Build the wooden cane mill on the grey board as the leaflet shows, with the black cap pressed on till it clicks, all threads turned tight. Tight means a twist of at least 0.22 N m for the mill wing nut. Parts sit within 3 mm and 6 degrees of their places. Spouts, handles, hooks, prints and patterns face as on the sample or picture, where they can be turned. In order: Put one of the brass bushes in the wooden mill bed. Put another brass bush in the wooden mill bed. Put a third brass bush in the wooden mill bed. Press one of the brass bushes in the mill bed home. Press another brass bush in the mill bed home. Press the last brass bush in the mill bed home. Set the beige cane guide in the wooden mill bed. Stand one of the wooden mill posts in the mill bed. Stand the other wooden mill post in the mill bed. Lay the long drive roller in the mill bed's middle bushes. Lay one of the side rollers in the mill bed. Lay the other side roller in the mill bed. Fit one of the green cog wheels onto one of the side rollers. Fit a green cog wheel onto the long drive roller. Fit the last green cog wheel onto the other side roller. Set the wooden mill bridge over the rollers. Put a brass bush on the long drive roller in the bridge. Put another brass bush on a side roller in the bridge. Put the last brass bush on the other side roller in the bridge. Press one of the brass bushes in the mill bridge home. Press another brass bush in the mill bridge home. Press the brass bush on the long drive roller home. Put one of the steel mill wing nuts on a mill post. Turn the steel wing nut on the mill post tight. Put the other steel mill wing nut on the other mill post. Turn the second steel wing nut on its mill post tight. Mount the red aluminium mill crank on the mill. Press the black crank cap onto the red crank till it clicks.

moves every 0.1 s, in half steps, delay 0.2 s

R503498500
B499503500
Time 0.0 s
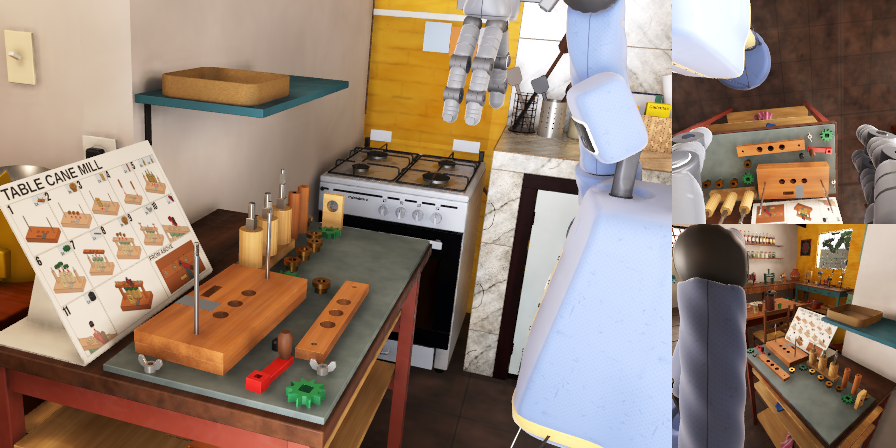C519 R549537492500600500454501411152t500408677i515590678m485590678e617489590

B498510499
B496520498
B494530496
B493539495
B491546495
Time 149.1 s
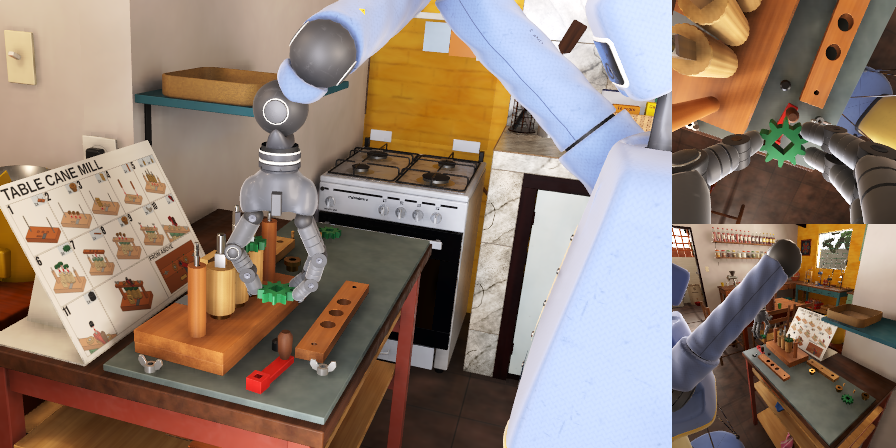C519 R480606487502600500600498497042t500466676i515527677m485534678e542486572

R460424563503522500500e530476504
R460426563503520500500e527478499
R457438566500520500500e520482501
R459454567500520500500
R466480558502518501500
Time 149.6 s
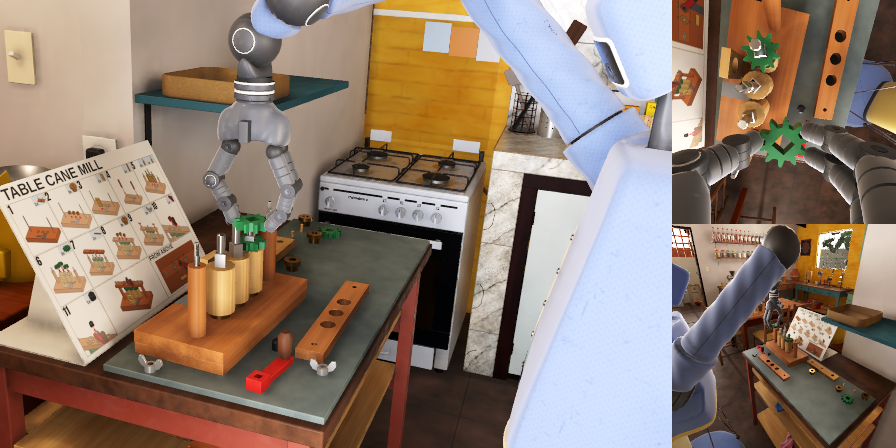C519 R468585505502600500597498476042t500466676i515527677m485534678e552479576

R480502538503512500500
R490508515
R497502500i500496500m500488497
R501498496502500501500
hold
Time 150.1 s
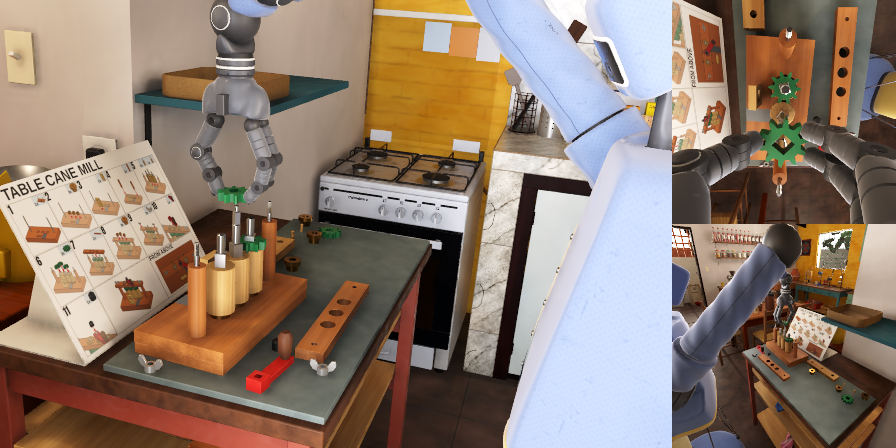C519 R460581518503600499593497464042t500466676i515527677m485534678e553479578

R503498497
R506504502500494500500
R508508506500488500500
R505510504499490502500
R503512500
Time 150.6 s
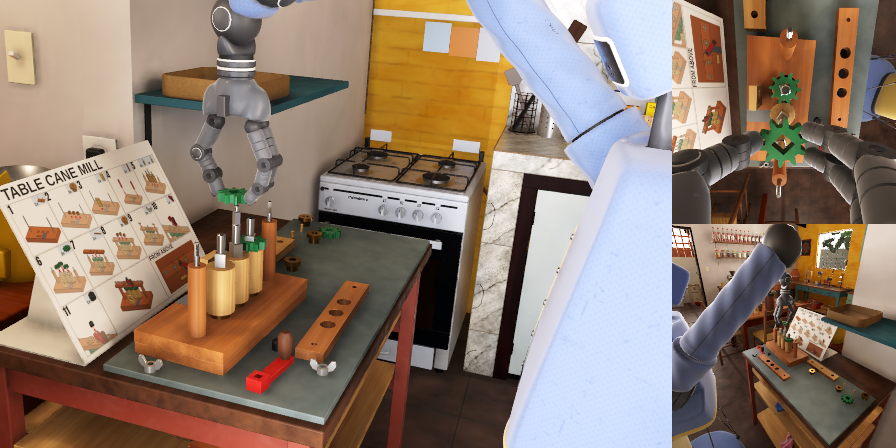C519 R461581519502600500594498465042t500466676i515527677m485534678e553479578

R501522498
R500534497
R500546497
R500552497
R503550497e481524508
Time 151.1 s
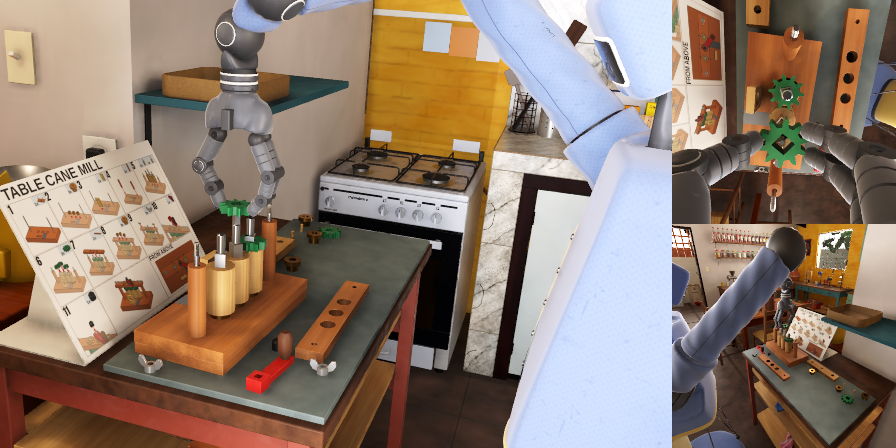C519 R461588520502600499595498469042t500466676i515527677m485534678e552482582

R503540497e483518505
R503522497e489514504
Re493508502
hold
hold
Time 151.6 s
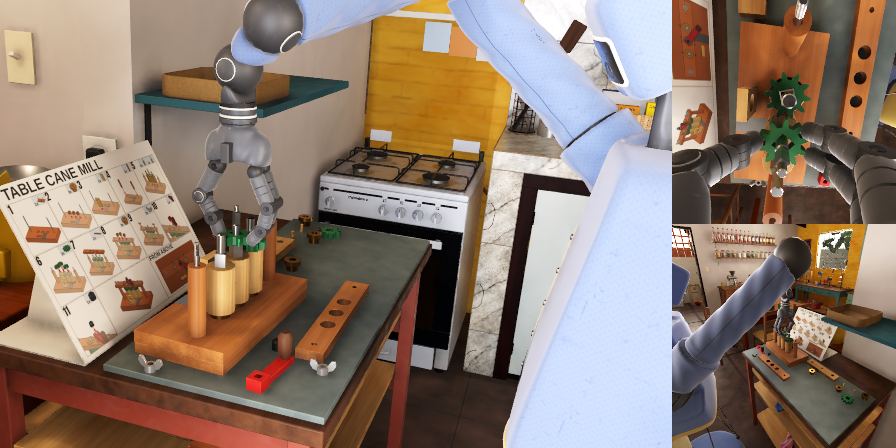C519 R461600520502600499595498469042t500466676i515527677m485534678e548487584

hold
hold
R500498497
R498502496503500500500
R501506496
R501506496
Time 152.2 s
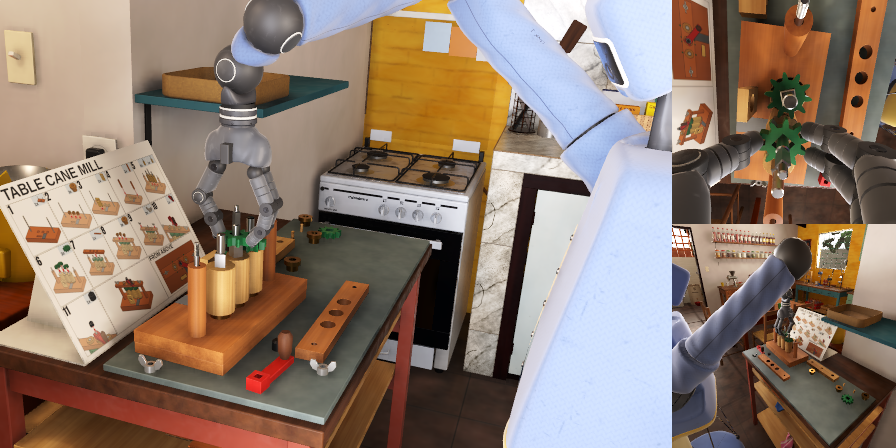C519 R461600520502600499595498469042t500466676i515527677m485534678e548487585

R500506497
R500508497
R503508497
R503508497
R500506497
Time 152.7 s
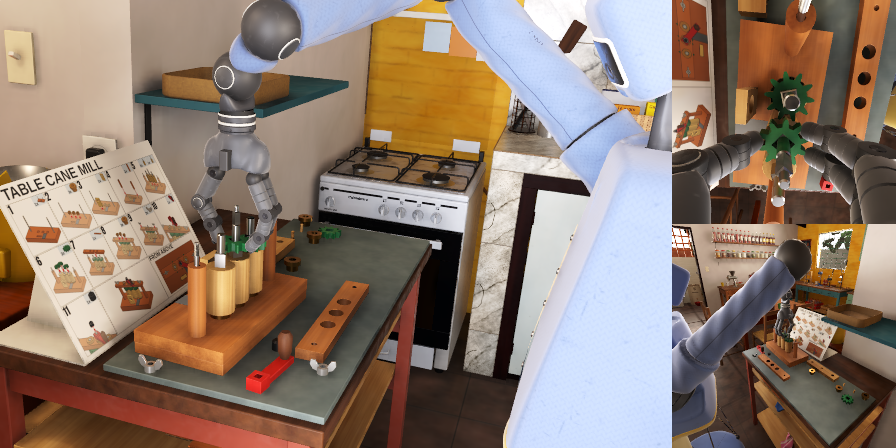C519 R461603520502600500595498469042t500466676i515527677m485534678e547488584

R500506497
R500508497
R501508498
R501506498
R501504496
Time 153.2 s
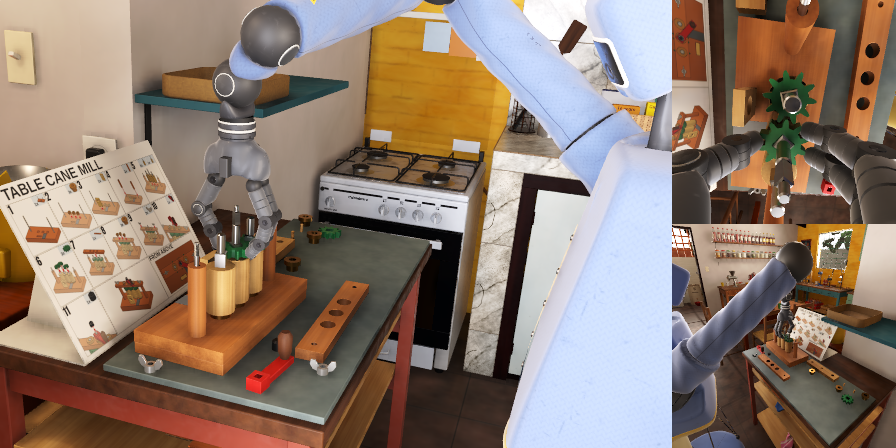C519 R461605520502600500595498469042t500466676i515527677m485534678e546490585

R501502496
hold
hold
R500498497
hold
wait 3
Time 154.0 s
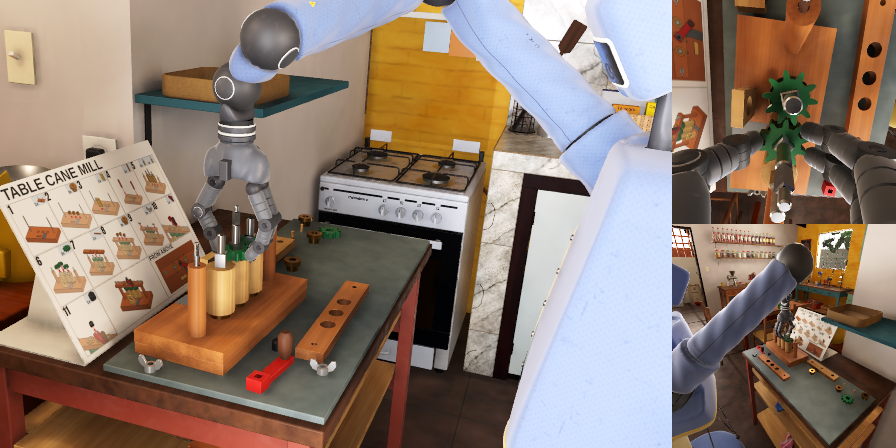C519 R461606520502600500595498469042t500466676i515527677m485534678e545490585

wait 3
Rt500507499i500497499m500491498
Rt500502500i500499500m500497500
Rt500499500i500501500m500501500
Rt500498500i500503500m500502500
Rt500497500i500504500m500503500
Rt500496500i500506500m500504500
Rt500493500i500513501m500506500
Rt500496500m500504500
Ri500507500m500502500
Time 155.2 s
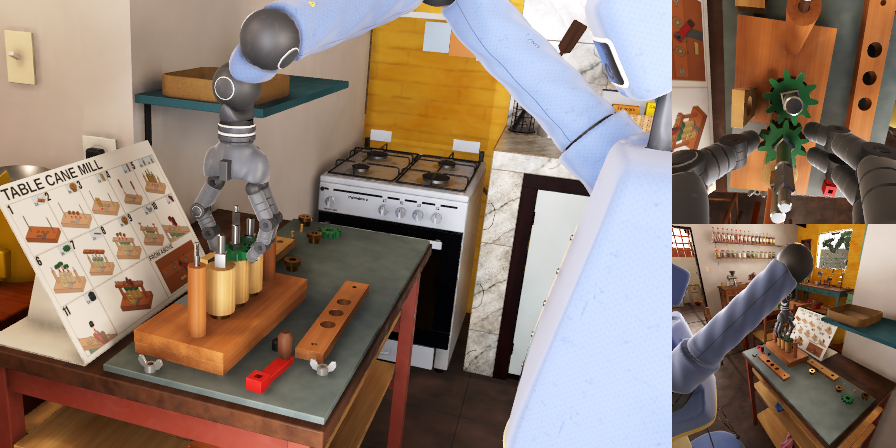C519 R461606520502600500595498469051t500461677i515532678m485538678e545490585

Ri500502500
R501494498
R501478498
R503464503
R514458524500502500500
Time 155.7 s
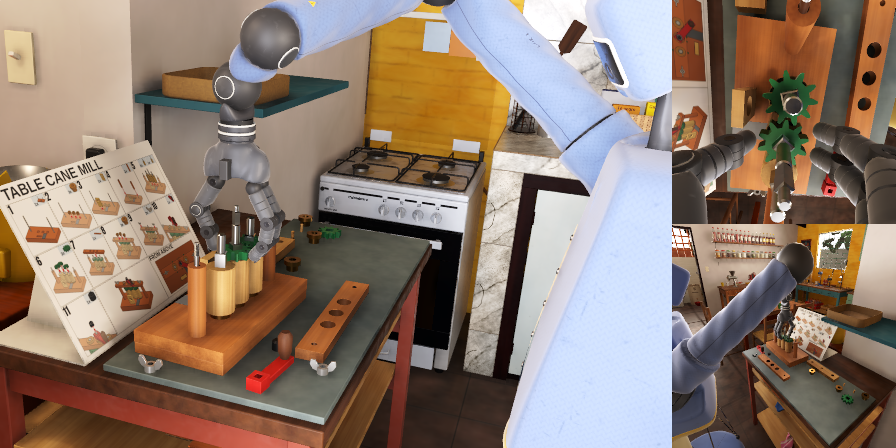C519 R461606520502600500595498469060t500458677i515541678m485541678e545490585

R523462552500506500500
R533474580500508500500
R539488595500510500500e558496562
R542498601500510500500e561500565
R543504599502510501500e557506566
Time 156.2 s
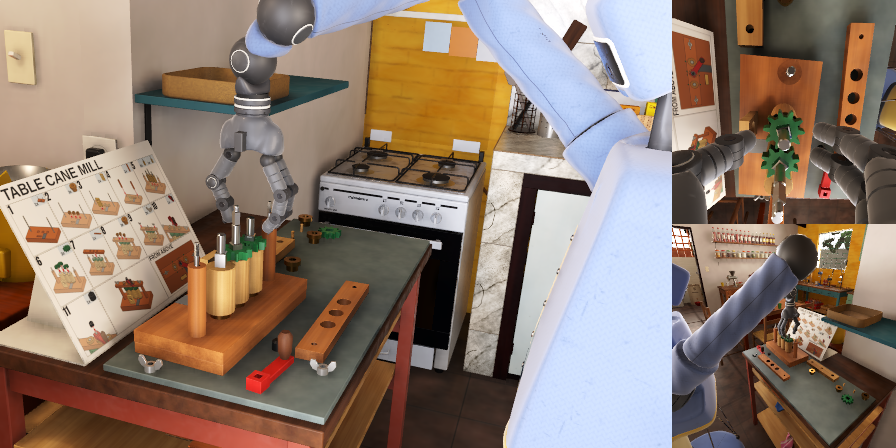C519 R467597534501600500594499465060t500458677i515541678m485541678e555486592

R543512599503512500500e554512567
R542518601503512500500e554518564
R539524598500512500500e552522563
R539526598500512500500e552524560
R536526599503512500500e550526556
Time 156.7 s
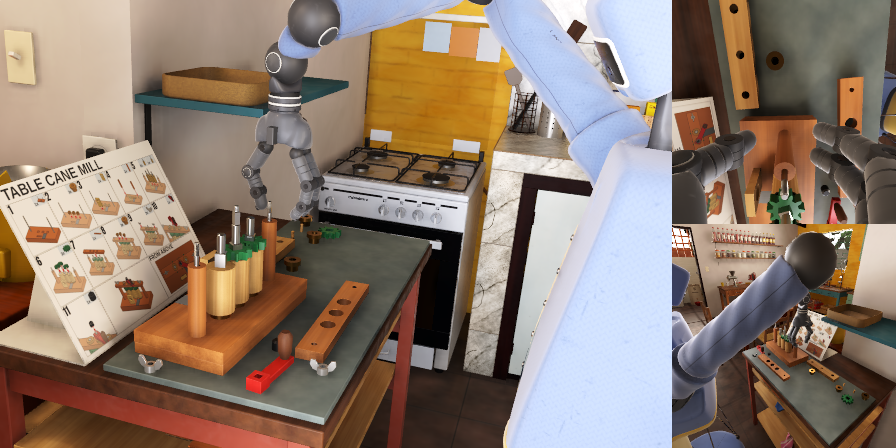C519 R478600562501600500589499455060t500458677i515541678m485541678e572488611

R535528597503514500500e547528550
R533530599503514500500e547528550
R533530599502514501500e548528549
R533530599502514501500e548530546
R533530599502514501500e544534544
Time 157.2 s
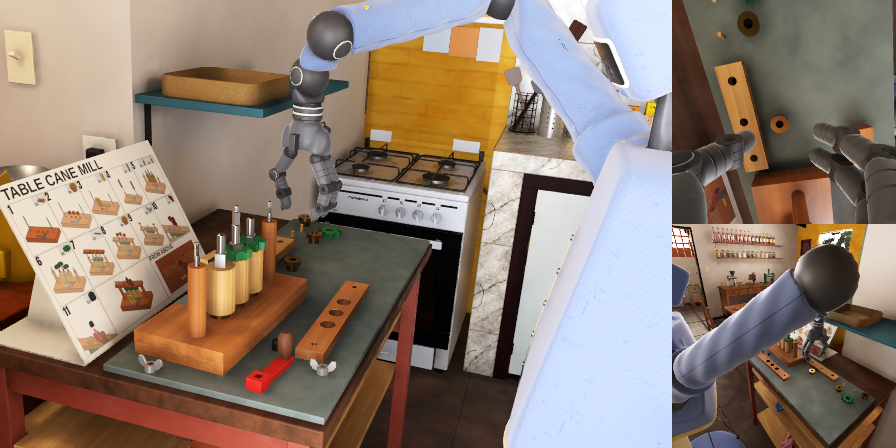C519 R487609591500600500583500444060t500458677i515541678m485541678e586495627

R533530599503514500500e543534540
R533532599503512500500e540532537
R532532598501512498500e538532536
R530530596501514498500e533532532
R527532594501514498500e527532527
